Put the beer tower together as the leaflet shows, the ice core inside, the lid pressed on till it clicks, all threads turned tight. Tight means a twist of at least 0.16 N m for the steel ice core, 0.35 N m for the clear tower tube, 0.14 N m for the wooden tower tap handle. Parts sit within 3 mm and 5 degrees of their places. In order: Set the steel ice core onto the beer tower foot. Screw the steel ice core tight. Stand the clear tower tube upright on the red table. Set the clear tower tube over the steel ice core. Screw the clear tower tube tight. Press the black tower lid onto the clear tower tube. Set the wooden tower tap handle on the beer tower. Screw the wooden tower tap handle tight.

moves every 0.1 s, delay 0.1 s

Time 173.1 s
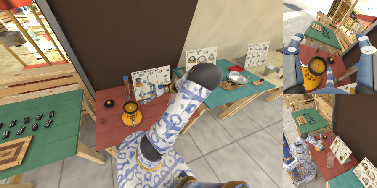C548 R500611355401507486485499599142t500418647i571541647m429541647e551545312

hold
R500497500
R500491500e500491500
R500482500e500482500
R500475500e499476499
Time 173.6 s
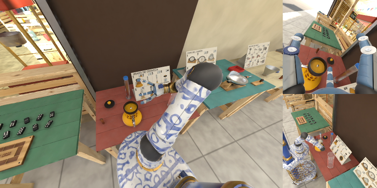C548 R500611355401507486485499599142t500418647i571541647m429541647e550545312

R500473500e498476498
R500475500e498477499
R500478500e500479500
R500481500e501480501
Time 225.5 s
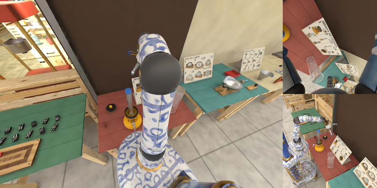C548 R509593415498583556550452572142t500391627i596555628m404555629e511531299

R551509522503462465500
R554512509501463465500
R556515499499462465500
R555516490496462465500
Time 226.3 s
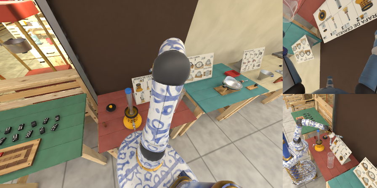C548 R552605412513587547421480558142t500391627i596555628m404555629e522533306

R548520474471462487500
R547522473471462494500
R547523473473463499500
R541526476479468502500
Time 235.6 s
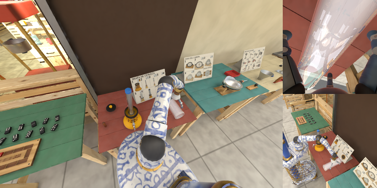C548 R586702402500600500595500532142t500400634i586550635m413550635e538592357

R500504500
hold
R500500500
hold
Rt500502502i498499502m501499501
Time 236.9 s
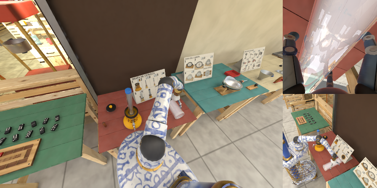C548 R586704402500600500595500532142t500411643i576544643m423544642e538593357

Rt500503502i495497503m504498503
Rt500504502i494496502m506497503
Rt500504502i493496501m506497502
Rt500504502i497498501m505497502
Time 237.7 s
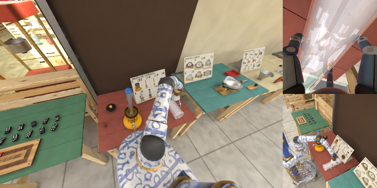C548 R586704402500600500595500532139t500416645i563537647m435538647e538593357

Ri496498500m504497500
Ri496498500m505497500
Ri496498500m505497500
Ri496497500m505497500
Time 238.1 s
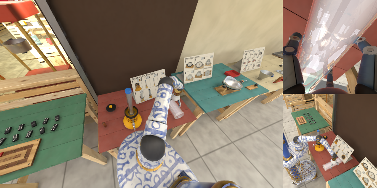C548 R586704402500600500595500532134t500415645i559534647m439536646e538593357

Ri496497500m505497501
Ri496497500m505496501
Ri496497500m505496501
Ri495497500
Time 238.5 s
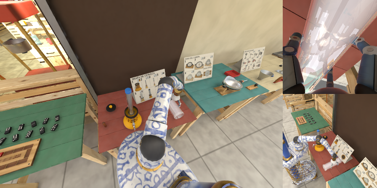C548 R586704402500600500595500532128t500415645i555532646m442534646e538593357

Ri501500500m504497500
Ri501501500m504497500
Rm504497500
Rm505497500
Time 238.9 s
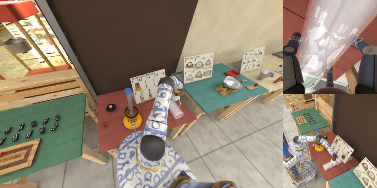C548 R586704402500600500595500532127t500414645i555532646m444533646e538593357

hold
Rm505496500
Rm505496501
Rm505496501
Rm505496501
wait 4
Rm500499500
Rt500522505i481489500m518488500
Rt500538506i463478495m537477494
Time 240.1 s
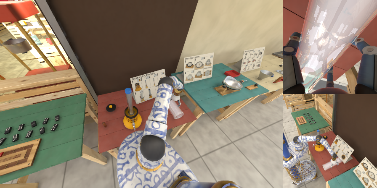C548 R586704402500600500595500532121t500417645i552530647m448532646e538593357

Rt500549503i451472485m550469484
Ri459471486m544468484
Rt500545502i467469487m534467486
Rt500544502i474468488m527466487
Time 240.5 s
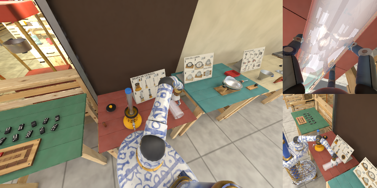C548 R586703402499600500595501532100t500421646i536531646m464532646e538593357

Rm527465488
Rt500545503i475467489m526465488
hold
Ri477467489m525464488
R500500500
R500494500i478466489m523463488
R500488500
R500483500i480466490m522463489
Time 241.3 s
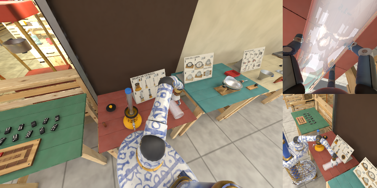C548 R586702402500600500595500532100t500420645i536530647m464531646e538592356

R500482500
R500481500i481465490m520463489
R500482500
R500489499i482465490m519462489
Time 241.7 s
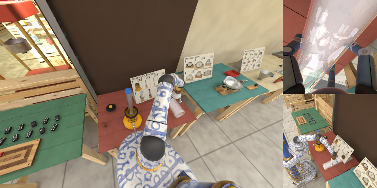C548 R586695402500600500595500532101t500420645i536529647m464531647e537587355

Ri483465491m518462490
hold
Ri485464491m517462490
hold
hold
Ri486464490m516462489
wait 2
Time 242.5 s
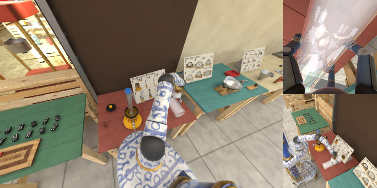C548 R586694402500600500595500532101t500419644i537528647m463530647e537586355

R500492500
R499484500501500501500
R498475500504500502500
R497468501507500503500
R493463504511500505500
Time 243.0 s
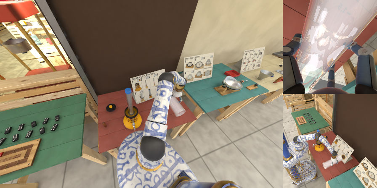C548 R586687402499600504595500532101t500419644i537528647m463530647e536579352

R489461506515500506500e502463479
R485462506519500508500
R483464504522499510500
R485467500525499511500
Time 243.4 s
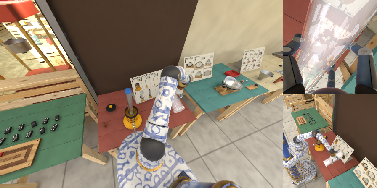C548 R580672406490596527595501532101t500419644i537528647m463530647e539563341

R487471495527499511500
R488476490527499511500
R490481485527499511500
R493488482528498511500
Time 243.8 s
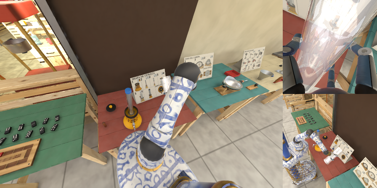C548 R574660405476576560594502534101t500419644i537528647m463529647e551553324

R494493479528498511500
R495499477528498511500
R495504476529498511500
R495513475529498511500
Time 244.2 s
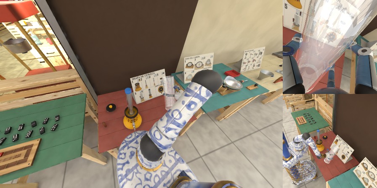C548 R570657397466543584593502537101t500419644i537528647m463529647e567560316

R495520475528498510500
R497526478523498508500
R498527484516499506500
R499524490509499504500t500549504
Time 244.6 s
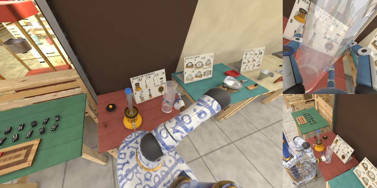C548 R568664388461506592592500539101t500418644i537528647m463529647e584584314

R500517496
R500508499
R500503499
R500500499500500500500
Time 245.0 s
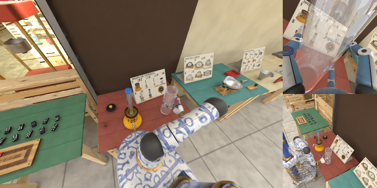C548 R568670386460500592592500540101t500418644i537528647m463529647e586590314

R500499500
hold
hold
hold
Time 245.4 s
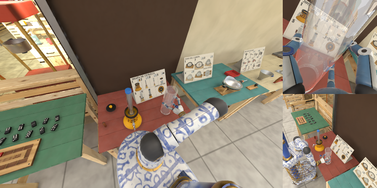C548 R568670386460500592592500540101t500418644i537528647m463529647e586590314

hold
R500500500
R500501500
R501503500
R501504500500500501500
R500505500
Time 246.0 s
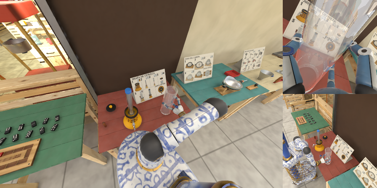C548 R569671386460500592592500540101t500418644i537528647m463529647e587592314

R500505500
R500505500
R501505500
R500505500499500501500
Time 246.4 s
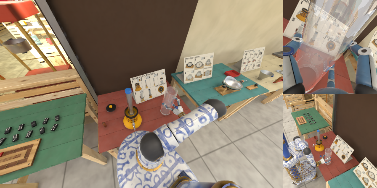C548 R569674386460500592592500540101t500418644i537528647m463529647e587594314

R500505500
R500505500
R500504500t500550504
R500505501
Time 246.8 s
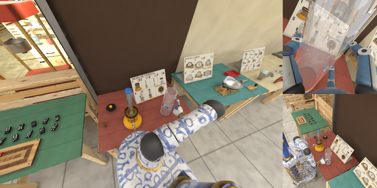C548 R569676387460500592592501540101t500418644i537527647m464529647e588596315

R500505501
hold
hold
hold
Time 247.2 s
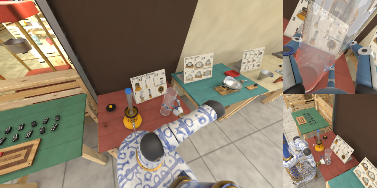C548 R569676386460499591591502540101t500418644i538527647m465529647e588596315

Rt500526507i487485497m511482496
Rt500499500i499500500m500499500
R499504502i501500500m499500500
Rt500499500i501500500m497500500
Rt500500501i501500500m496500500
Rt500499500i502500500m495500500
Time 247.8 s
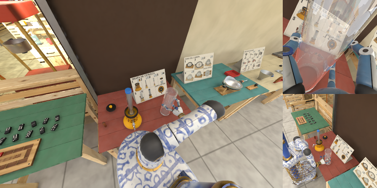C548 R569677386460500592591502540106t500414643i541529647m465531647e588597315

Rt500501501i512504500m485504500
Rt500500502i524509499m473510499
Rt500502501i527511498m467510497
R500500500t500494496i521509499m476507499
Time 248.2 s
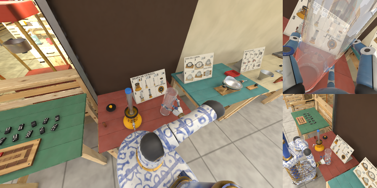C548 R569677387460500592592501540131t500412644i557535647m446537647e588597315

Rt500488490i515507496m484505496
Rt500484488i512507494m488506494
Rt500483487i513508490m487507490
Ri512507490m488506491
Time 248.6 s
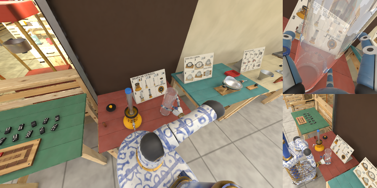C548 R569677387460500592592501540142t500399633i577545643m423545642e588597315

Rt500496496i508504493m492504494
Rt500501501
Rt500504503
Rt500504504
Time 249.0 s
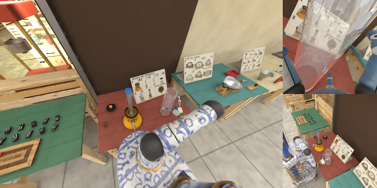C548 R569677387460500592592501540142t500393628i587550634m413550635e588597315

Rt500505504
Rt500505504
hold
hold
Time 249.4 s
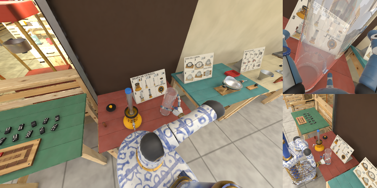C548 R569677387460500592592501540142t500398633i587550634m413550635e588597315

hold
R502500496
R504499492
R506498487
R507498484
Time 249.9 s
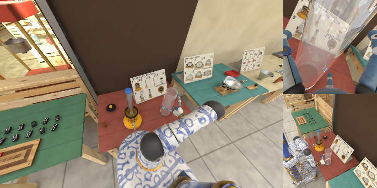C548 R570677384460500592592501540142t500400634i587550634m413550635e588596313

R508497480
R510497478
R510497477
R510497477
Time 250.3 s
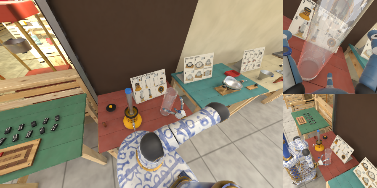C548 R573676376460500592592501540142t500400634i587550634m413550635e590595309

R509497479
R508498483
R506499487
R504498491
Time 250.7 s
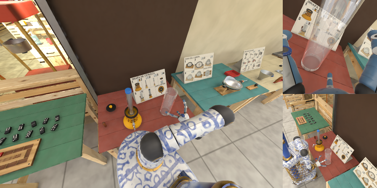C548 R577675368460500592592502540142t500400634i587550634m413550635e591594305

R502499495
hold
hold
hold
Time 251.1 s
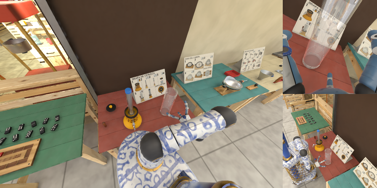C548 R578675366460500592592501540142t500400634i587550634m413550635e591594304

R503494493499500498500t500494495i506504496m494504496
R506486486496501496500t500491493i509505494m491505494
R509478478489503492500
R510472475482504486500m497502497
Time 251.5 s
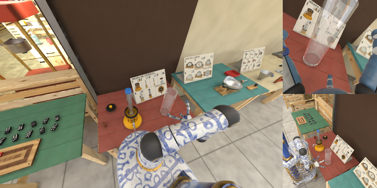C548 R580670361462510592593499538142t500392628i594554630m405555629e589584302

R509467475477504476500t500499499
R507464478474503467500
R503462482473500462500
R501461485474496461500
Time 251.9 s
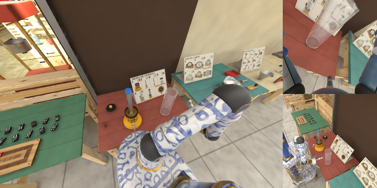C548 R584657351480553582588472539142t500391627i596555629m405555629e564549300

R499461488475493462500
R498460490476489464500
R498460492480486468500
R499460494484482472500
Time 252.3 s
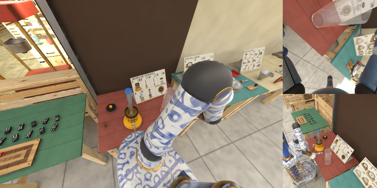C548 R584642346505580560560449562142t500391627i596555629m405555629e530531289

R498459496487478476500
R497457498488475479500
R493453503488470478500
R490451510487465477500
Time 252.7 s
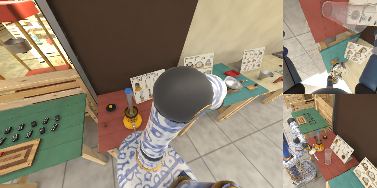C548 R583625344514586549515449585142t500391627i596555629m405555629e515529277

R485453521486461477500
R481459533486459478500
R477470544487457480500
R475482551487456483500
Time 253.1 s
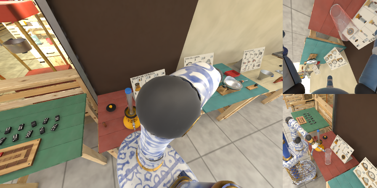C548 R576608356516590540451471583142t500391627i596555629m405555629e511529275

R475492555486456488500
R476501555483458494500
R478515551479459497500
R482528545478462499500e534518565
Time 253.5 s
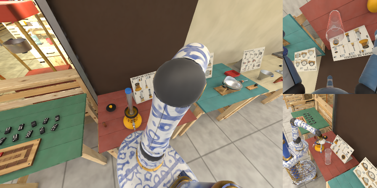C548 R566608377506597522409496541142t500391627i596555629m405555629e522531295

R488537529481468500500e530520554
R495540513486475501500
R498534504492482501500
R499525501496488500500
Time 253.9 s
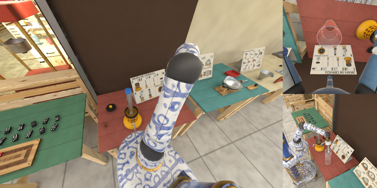C548 R563624385500600501400500504142t500391627i596555629m405555629e532538312

R500513500499494500500
R500504499
hold
hold
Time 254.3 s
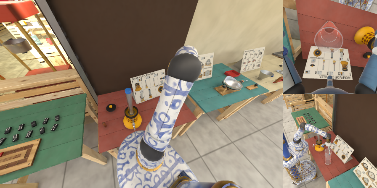C548 R563627385500600500400500498142t500391627i596555629m405555629e533539314

hold
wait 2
R504507499
R507515498
R507523498
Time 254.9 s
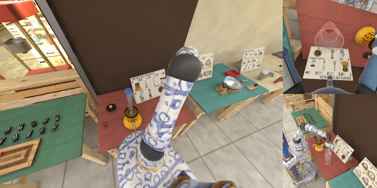C548 R564630384500600500400500499142t500391627i596555629m405555629e534539314

R505528499
R503528499
R502524499
R500517499
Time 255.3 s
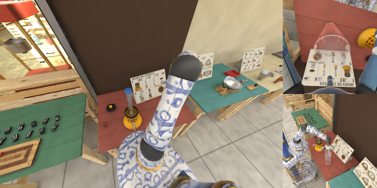C548 R566641384500600500400500498142t500391627i596555629m405555629e536542318

R500511500
R500505501
R500502500
hold
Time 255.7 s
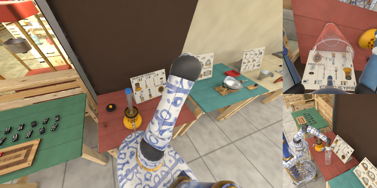C548 R566644384500600500400500498142t500391627i596555629m405555629e537542319

hold
Rt500503502i497499502m503498502
Rt500509507i491495506m508495506
Rt500512510i488494509m511493509
Rt500512509i489494508m511494508
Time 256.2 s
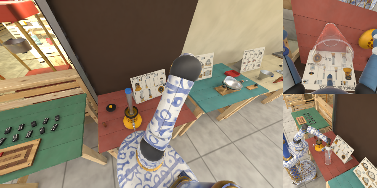C548 R566644384500600500400500498142t500399633i588551634m412551634e537542319

Rt500512509i490494508m509495507
Rt500511508i491494507m509495506
Rt500510507i489494508m511494508
Rt500510505i489494506m511494506
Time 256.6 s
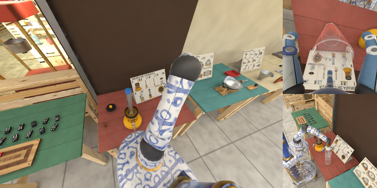C548 R566644384500600500400500498142t500412644i577544643m423544643e537542319

Rt500509503i489494504m510494504
Rt500508501i490494501m510494501
Rt500505500i490494500m510494500
Rt500504500i490494500m510494500
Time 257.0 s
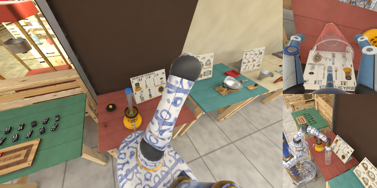C548 R566644384500600500400500498133t500423647i563536647m437537647e537542319

Rt500505500i490494500m510494500
Rt500510500i490494500m510494500
Rt500510500i490494500m510494500
Rt500509500i496498500m509495500
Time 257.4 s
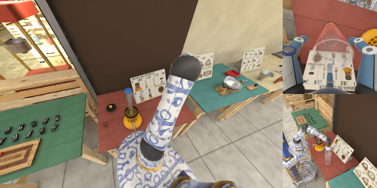C548 R566644384500600500400500498108t500433647i551530647m449529647e537542319

Rt500508500i501500500m504498500
Rt500508500i501501500m499501500
Rt500509500m499501500
Rt500501500i493497500m506497500
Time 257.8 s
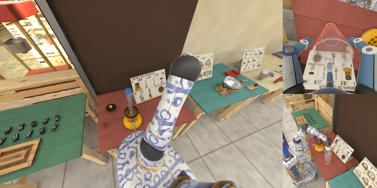C548 R566644384500600500400500498101t500443647i552530647m449529647e537542319

Rt500510500i478488499m523487498
Rt500523497i462478492m539478490
Rt500533493i452474484m548474482
hold
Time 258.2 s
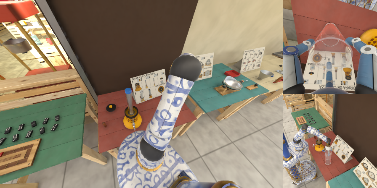C548 R566644384500600500400500498092t500448647i549525647m453524646e537542319

Rt500528495i455478486m544478485
Rt500521497i462483491m537482490
Rt500513499i471488496m529487495
Rt500508500i477491498m523491497
Rt500505500i481494499m519493498
Rt500504500i483495499m517494499
Rt500506500i481494499m519493498
Rt500510500i477491498m523491497
Rt500511499i476491497m525490496e492499504
Ri475491497e484499508
R500500501500500499500e481500509
